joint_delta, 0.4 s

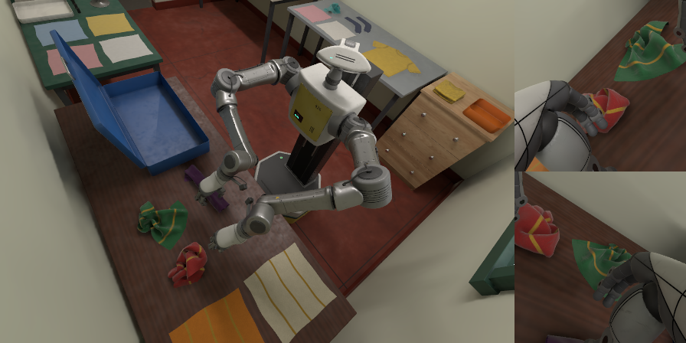R joints 100 21 -92 84 67 -77 101, 717 100 886, -4 1 -100, 98 -21 -4, 50, tips 13 18 134, 25 84 136, 7 84 135, -11 43 71. L joints 107 62 -122 95 87 -28 44, 763 280 887, -3 0 -100, -96 28 3, 49, tips 13 -19 134, 26 -84 135, 7 -84 136, -11 -44 71. Torso joints 578. Base. Camera 905 474 1776, -40 -36 -84, -81 58 14

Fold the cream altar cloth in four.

R506463491471485476547499t500501500i500499500m500498500r500500500 L494513485495468530507501t500500500i500500500m500501500r500500500 B500500500
